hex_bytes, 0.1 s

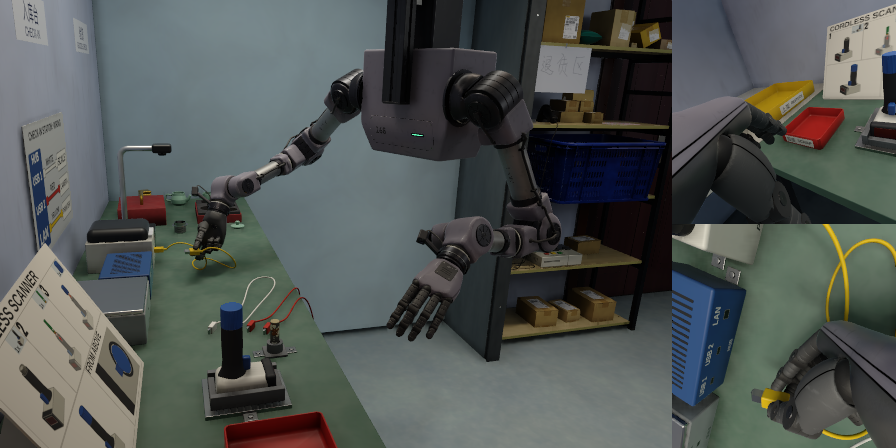R -376 479 1394, -10 26 -96, -23 93 28, 8, tips 15 34 124, 21 57 125, 5 58 125, -12 43 56, -28 40 50. L 140 429 881, -45 88 -13, 34 30 89, 96, tips 15 12 123, 26 -105 124, 5 -106 125, -16 -106 122, -40 -102 103. Base. Camera 569, 1 27 96, 100 -3 0

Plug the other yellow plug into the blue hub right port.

82E83C7C18238598CFFFF800800800800800800800800800800800800800800800800800800800800800000800800800800800800800800800800800800800800800800800800
